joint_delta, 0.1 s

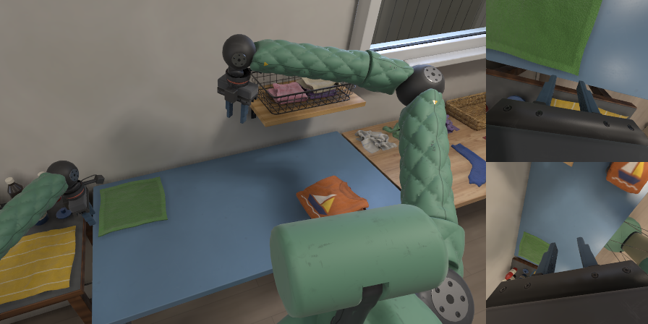R joints 121 36 -93 103 -69 95 -58, 715 -85 1201, 13 1 -99, -81 -57 -11, 39. L joints 96 60 -99 93 97 -82 -58, 819 433 859, 0 -10 -99, -100 2 0, 41. Torso joints 534. Base. Camera -73 221 1714, 71 -29 -64, -39 -92 -1

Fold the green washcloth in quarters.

R497493498502500496517500 L500500500501500500501500 B500500500
